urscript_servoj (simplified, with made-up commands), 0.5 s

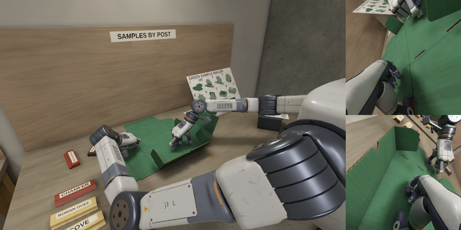R joints 69 11 -78 71 88 -58 -34, 568 91 -1, 1 0 -100, 8 100 0, 28, tips 16 17 106, 16 76 107, 6 44 74, -10 41 66, -21 39 59. L joints 44 36 -21 66 78 -70 -80, 679 317 2, 37 -1 -93, -30 94 -13, 30, tips 15 -15 107, 16 -77 107, 6 -44 74, -10 -41 66, -21 -39 59. Torso joints 670. Base. Camera -15 465 508, 78 -45 -43, -52 -86 -5
right: servoj([1.2097, 0.1968, -1.3544, 1.2318, 1.5300, -1.0195, -0.5956])
right: rq_move(181)
right: set_thumb([0.016, 0.017, 0.106])
right: set_index([0.016, 0.076, 0.107])
right: set_middle([0.006, 0.044, 0.074])
right: set_ring([-0.010, 0.041, 0.066])
right: set_little([-0.021, 0.039, 0.059])
left: servoj([0.7594, 0.6231, -0.3629, 1.1451, 1.3635, -1.2232, -1.3886])
left: rq_move(176)
left: set_thumb([0.015, -0.015, 0.107])
left: set_index([0.016, -0.077, 0.107])
left: set_middle([0.006, -0.044, 0.074])
left: set_ring([-0.010, -0.041, 0.066])
left: set_little([-0.021, -0.039, 0.059])
set_torso([0.670])
set_base([0.000, 0.000, 0.0000])

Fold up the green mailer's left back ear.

right: servoj([1.1902, 0.1814, -1.3675, 1.1962, 1.5274, -1.0133, -0.6174])
right: rq_move(156)
right: set_thumb([0.018, 0.014, 0.107])
right: set_index([0.014, 0.089, 0.111])
left: servoj([0.7565, 0.6042, -0.2948, 1.0798, 1.4885, -1.2499, -1.5034])
left: rq_move(184)
left: set_thumb([0.016, -0.018, 0.106])
left: set_middle([0.006, -0.044, 0.075])
set_torso([0.668])
set_base([0.000, 0.000, -0.0003])
